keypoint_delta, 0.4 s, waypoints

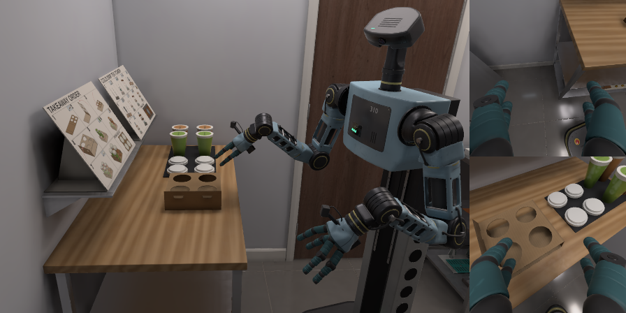R -18 540 1382, -62 71 34, 48 -1 88, 106, tips 18 -61 131, 19 61 131, -19 61 131, -19 -61 131. L 202 568 758, -71 70 4, 6 0 100, 112, tips 19 66 131, 19 -66 131, -19 -66 131, -19 66 131. Base. Camera 717, 1 37 93, 100 -2 0

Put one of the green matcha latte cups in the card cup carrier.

R497502505499501495503502503t500500500i500500500m500500500r500500500 L497499505501501499501499499t500500500i500500500m500500499r500500499 B528411456
